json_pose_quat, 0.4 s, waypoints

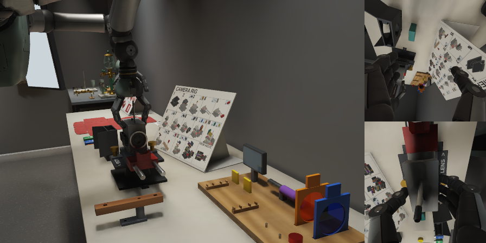R 416 95 178, 0 -1 -100, -100 0 0, 56, tips 0 -41 145, 23 33 147, 0 33 147, -23 33 147. L 494 413 247, 13 -43 -90, 97 26 1, 105, tips 0 62 145, 23 -61 147, 0 -60 147, -23 -61 147. Base. Camera 207 -990 406, 33 92 -21, 94 -35 -5
{"right": {"position": [0.416, 0.095, 0.178], "rotation": [0.002, 0.708, -0.706, 0.002], "gripper": 0.056, "thumb": [0.000, -0.041, 0.145], "index": [0.023, 0.033, 0.147], "middle": [0.000, 0.033, 0.147], "ring": [-0.023, 0.033, 0.147]}, "left": {"position": [0.494, 0.413, 0.247], "rotation": [0.185, 0.594, 0.772, -0.134], "gripper": 0.105, "thumb": [0.000, 0.062, 0.145], "index": [0.023, -0.061, 0.147], "middle": [0.000, -0.060, 0.147], "ring": [-0.023, -0.061, 0.147]}, "base": [0.000, 0.000, 0.000]}

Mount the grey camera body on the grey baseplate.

{"right": {"position": [0.417, 0.095, 0.181], "gripper": 0.083, "thumb": [0.000, -0.054, 0.145], "index": [0.023, 0.047, 0.147], "middle": [0.000, 0.047, 0.147], "ring": [-0.023, 0.047, 0.147]}, "left": {"position": [0.542, 0.513, 0.198], "rotation": [0.232, 0.414, 0.877, -0.069], "thumb": [0.000, 0.063, 0.145], "middle": [0.000, -0.061, 0.147]}}
